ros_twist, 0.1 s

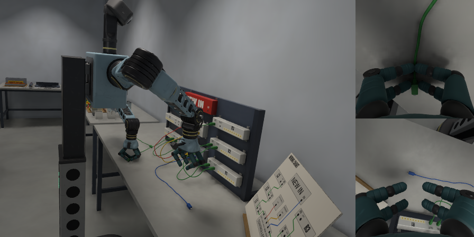R 288 -401 173, 2 1 -100, -30 95 0, 24, tips 19 -20 109, 19 20 109, -19 20 109, -19 -20 109. L 212 134 -7, -2 -1 -100, 84 -53 -1, 0, tips 19 7 110, 19 -8 110, -19 -14 110, -19 14 109. Base. Camera -184 -1214 589, 44 87 -22, 90 -43 9

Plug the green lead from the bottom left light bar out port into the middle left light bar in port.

right_twist: {linear: {x: 0.000, y: 0.000, z: 0.000}, angular: {x: 0.00, y: 0.00, z: 0.00}}
right_gripper: {position: 0.024}
right_thumb: {thumb_x: 0.000, thumb_y: 0.000, thumb_z: 0.000}
right_index: {index_x: 0.000, index_y: 0.000, index_z: 0.000}
right_middle: {middle_x: 0.000, middle_y: 0.000, middle_z: 0.000}
right_ring: {ring_x: 0.000, ring_y: 0.000, ring_z: 0.000}
left_twist: {linear: {x: 0.001, y: 0.003, z: 0.007}, angular: {x: 0.00, y: 0.00, z: 0.00}}
left_gripper: {position: 0.000}
left_thumb: {thumb_x: 0.000, thumb_y: -0.047, thumb_z: -0.055}
left_index: {index_x: 0.000, index_y: 0.066, index_z: -0.090}
left_middle: {middle_x: 0.000, middle_y: 0.065, middle_z: -0.082}
left_ring: {ring_x: 0.000, ring_y: -0.069, ring_z: -0.082}
cmd_vel: {linear: {x: 0.000, y: 0.000}, angular: {z: 0.00}}
